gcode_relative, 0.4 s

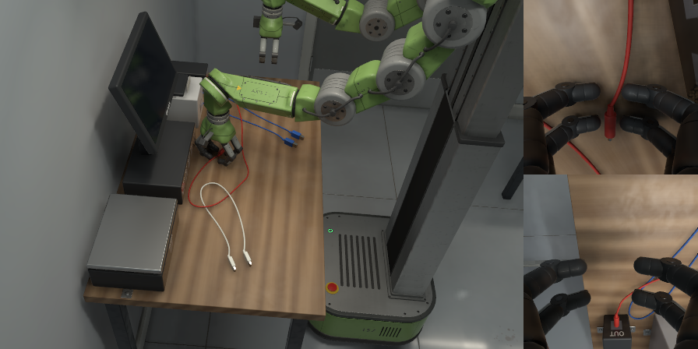R 435 -260 126, 0 0 -100, 0 100 0, 42, tips 18 -29 131, 18 29 131, -18 29 130, -18 -29 131. L 553 70 -2, 0 0 -100, 91 -42 0, 18, tips 18 17 131, 18 -18 131, -18 -18 131, -18 18 131. Base. Camera 419 1145 1086, 0 -69 -73, -100 -7 6

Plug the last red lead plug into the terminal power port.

T1 G91 G1 X0.0 Y0.0 Z0.0 A0.0 B0.0 C0.0 S42.2
T2 G91 G1 X0.8 Y2.1 Z1.0 A0.0 B0.0 C0.0 S3.7
T2 M100 (thumb) 0.0 -4.3 0.1
T2 M100 (index) 0.0 5.9 0.0
T2 M100 (middle) 0.0 5.8 0.0
T2 M100 (ring) 0.0 -5.9 0.0
